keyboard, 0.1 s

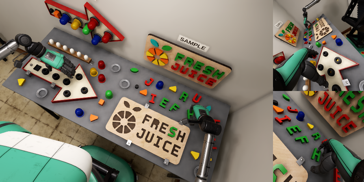R 357 911 267, -1 100 0, 15 0 99, 45, tips 15 6 124, 15 88 126, 6 44 74, -10 40 66, -21 39 59. L -332 813 454, 1 100 1, -96 1 27, 96, tips 15 12 123, 21 -106 124, 4 -106 125, -13 -107 122, -28 -104 102. Base. Camera 960, 6 91 41, 100 -7 0

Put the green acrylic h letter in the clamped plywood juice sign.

R> d7 f2 w6 q1 x1
